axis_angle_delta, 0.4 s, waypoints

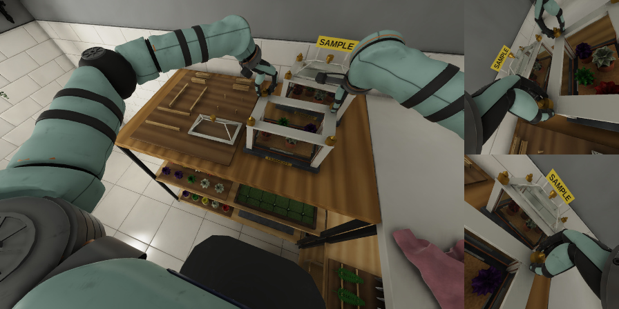R 622 -115 150, -1 -1 -100, 98 -20 -1, 21, tips 13 24 104, 19 60 106, 3 56 105. L 634 106 151, 0 2 -100, -65 76 1, 22, tips 13 -22 104, 20 -56 105, 5 -57 105. Base. Head 20 47. Camera 157 27 492, 50 23 -83, 34 -94 -6

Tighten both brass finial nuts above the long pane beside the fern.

right position: 0.1 0.0 0.0; rotation: 0.00 0.00 1.00 51.3; gripper: 2.6; thumb: 0.0 -0.3 0.0; index: 0.0 0.1 0.0; middle: 0.0 0.2 0.0
left position: 0.0 -0.2 0.0; rotation: -0.02 0.00 1.00 51.4; gripper: 2.4; thumb: 0.0 0.2 0.0; index: 0.0 -0.2 0.0; middle: 0.0 -0.1 0.0
base: 0.0 0.0 0.0
head: -0.1 0.0
